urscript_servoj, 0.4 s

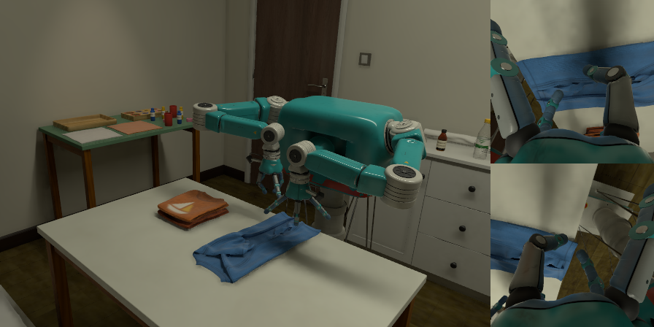R joints 85 41 -76 133 86 -86 -41, 286 -97 92, 0 1 -100, -86 51 0, 22, tips 0 -18 123, 96 0 108, 0 18 123, -96 0 109. L joints 74 38 -63 112 -98 98 120, 391 98 91, 0 1 -100, 83 55 0, 44, tips 0 29 123, 96 0 108, 0 -29 123, -97 0 108. Torso joints 376. Base. Camera 1329 718 655, -70 -63 -33, -68 73 3
servoj([1.4840, 0.7238, -1.3292, 2.3160, 1.5060, -1.4990, -0.7206]) # right
rq_move(211) # right
set_thumb([0.000, -0.018, 0.123]) # right
set_index([0.096, 0.000, 0.108]) # right
set_middle([0.000, 0.018, 0.123]) # right
set_ring([-0.096, 0.000, 0.109]) # right
servoj([1.2994, 0.6598, -1.0999, 1.9461, -1.7129, 1.7089, 2.0865]) # left
rq_move(166) # left
set_thumb([0.000, 0.029, 0.123]) # left
set_index([0.096, 0.000, 0.108]) # left
set_middle([0.000, -0.029, 0.123]) # left
set_ring([-0.097, 0.000, 0.108]) # left
set_torso([0.376])
set_base([0.000, 0.000, 0.0000])

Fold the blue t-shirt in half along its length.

servoj([1.4906, 0.7008, -1.3365, 2.3124, 1.4974, -1.5032, -0.7436]) # right
rq_move(196) # right
set_thumb([0.000, -0.024, 0.123]) # right
set_middle([0.000, 0.024, 0.123]) # right
set_ring([-0.096, 0.000, 0.108]) # right
servoj([1.2943, 0.6627, -1.1065, 1.9895, -1.7250, 1.7100, 2.1072]) # left
rq_move(179) # left
set_thumb([0.000, 0.024, 0.123]) # left
set_index([0.097, 0.000, 0.108]) # left
set_middle([0.000, -0.024, 0.123]) # left
set_ring([-0.096, 0.000, 0.109]) # left
